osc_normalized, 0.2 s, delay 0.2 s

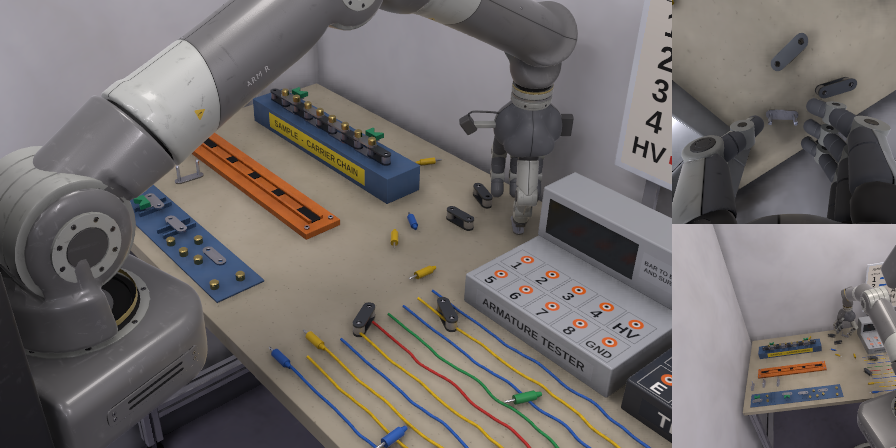R 775 -143 851, 4 3 -100, 84 55 5, 54, tips 0 -40 175, 30 38 178, 0 38 178, -30 38 178. Camera -289 -621 1557, 65 52 -55, 61 -79 -3

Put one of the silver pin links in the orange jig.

[0.002, -0.004, -0.037, 0.000, 0.000, 0.000, 0.29, 0.000, 0.000, 0.000, 0.000, 0.000, 0.000, 0.000, 0.000, 0.000, 0.000, 0.000, 0.000]
